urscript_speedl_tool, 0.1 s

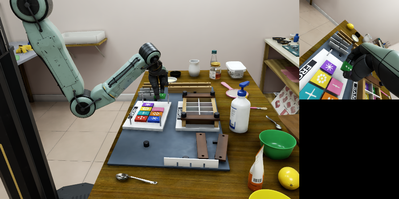R 11 487 1093, 9 100 -2, 22 0 97, 33, tips 19 30 149, 31 83 150, 8 83 150, -14 51 67. Base. Camera 577, -3 43 90, 100 7 0

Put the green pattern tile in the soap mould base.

speedl(in_tool([0.007, 0.000, 0.085, 0.00, 0.00, 0.00]), a=5)
rq_move(214)
set_thumb([0.000, 0.000, 0.000])
set_index([0.000, 0.000, 0.000])
set_middle([0.000, 0.000, 0.000])
set_ring([0.000, 0.000, 0.000])
set_base([0.000, 0.000, 0.00])
